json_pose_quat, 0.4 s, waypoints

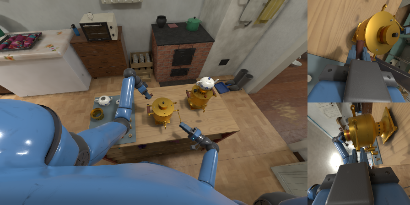R 441 -94 164, 47 88 0, 0 0 -100, 12. L 580 181 221, 2 -50 -87, -74 -59 32, 20. Base. Head 14 56. Camera 100 18 881, 55 14 -83, 25 -97 0
{"right": {"position": [0.441, -0.094, 0.164], "rotation": [0.686, -0.686, 0.171, -0.172], "gripper": 0.012}, "left": {"position": [0.580, 0.181, 0.221], "rotation": [0.232, 0.885, -0.389, 0.113], "gripper": 0.020}, "base": [0.000, 0.000, 0.000], "head": [0.251, 0.971]}

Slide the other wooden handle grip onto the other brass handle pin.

{"right": {"position": [0.441, -0.094, 0.165], "gripper": 0.000}, "left": {"position": [0.603, 0.131, 0.233], "rotation": [0.171, 0.789, -0.580, 0.111], "gripper": 0.000}}
